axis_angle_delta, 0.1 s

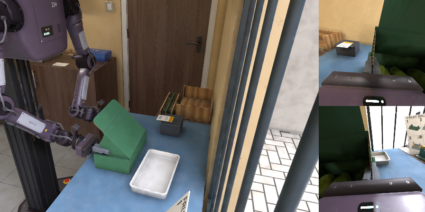R 399 -121 100, 99 -3 -10, -4 -100 -3, 2. L 402 114 102, 99 1 -10, 2 -100 3, 2. Base. Camera 788 -898 767, -18 87 -46, 97 23 4

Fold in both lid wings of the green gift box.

right position: 0.0 0.0 0.0; rotation: 0.57 0.08 0.82 0.1; gripper: 1.8
left position: 0.0 0.0 -0.1; rotation: 0.27 0.78 -0.57 0.3; gripper: 0.0
base: 0.0 0.0 0.0
